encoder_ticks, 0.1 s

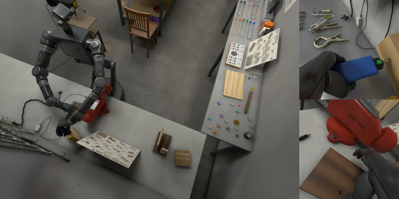R joints 68 4 -78 53 98 -60 -55, 510 92 28, -3 3 -100, -4 100 4, 96, tips 15 -31 112, 21 122 113, 4 124 114, -13 124 110, -30 121 89. L joints 72 26 -63 44 112 -38 -120, 756 183 174, 84 -3 -54, 2 100 -3, 7, tips 15 -33 123, 20 -63 124, 5 -47 122, -12 -53 120, -27 -56 109. Torso joints 374. Base. Camera 799 912 1380, -39 -11 -91, -26 96 -1
2818,2095,1165,2647,3166,1365,1424,96,15,-31,112,21,122,113,4,124,114,-13,124,110,-30,121,89,2872,2341,1326,2548,3322,1617,686,7,15,-33,123,20,-63,124,5,-47,122,-12,-53,120,-27,-56,109,374,0,0,2048

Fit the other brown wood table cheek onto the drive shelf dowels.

2804,2089,1166,2629,3161,1374,1405,96,15,-31,111,21,122,114,4,123,115,-13,123,111,-29,119,91,2872,2341,1326,2549,3323,1616,689,0,20,-60,111,20,-49,120,5,-45,121,-12,-52,120,-27,-56,109,374,0,0,2048
